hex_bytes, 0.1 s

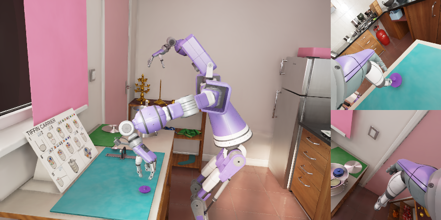R -64 144 1968, 0 100 0, -99 0 10, 96, tips 15 -12 123, 21 106 124, 4 106 125, -13 107 122. L -55 543 962, 1 100 0, -93 1 38, 16, tips 15 -25 124, 15 -68 125, 6 -43 74, -10 -40 66. Base. Camera 623, 1 24 97, 100 -6 0

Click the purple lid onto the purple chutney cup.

8008008008008008000008008008008008008008008008008008008007FB7FF828800800800D5C800800800800800800800800800800800800800800800
